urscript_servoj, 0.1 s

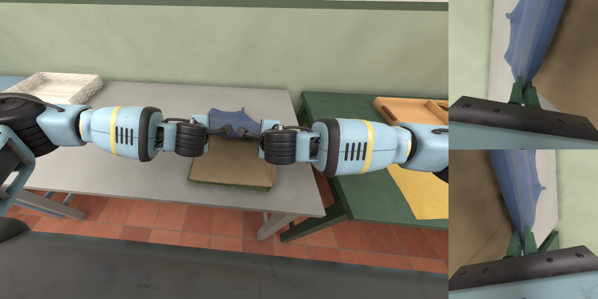R joints 115 31 -103 115 29 -78 7, 580 -96 85, 77 1 -64, 64 0 77, 8. L joints 115 31 -103 115 28 -79 7, 585 105 88, 78 0 -63, -63 -1 -78, 7. Torso joints 382. Base. Head 5 52. Camera 198 7 477, 61 5 -79, 9 -100 0
servoj([2.0100, 0.5326, -1.7979, 2.0081, 0.5100, -1.3697, 0.1171]) # right
rq_move(237) # right
servoj([2.0096, 0.5476, -1.7937, 2.0063, 0.4963, -1.3756, 0.1158]) # left
rq_move(239) # left
set_torso([0.382])
set_base([0.000, 0.000, 0.0000])
set_head([0.0869, 0.9078])

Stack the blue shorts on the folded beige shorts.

servoj([1.9768, 0.5426, -1.8274, 2.0946, 0.4168, -1.4363, 0.1867]) # right
rq_move(245) # right
servoj([1.9914, 0.5482, -1.8408, 2.0869, 0.4119, -1.4440, 0.1990]) # left
rq_move(245) # left
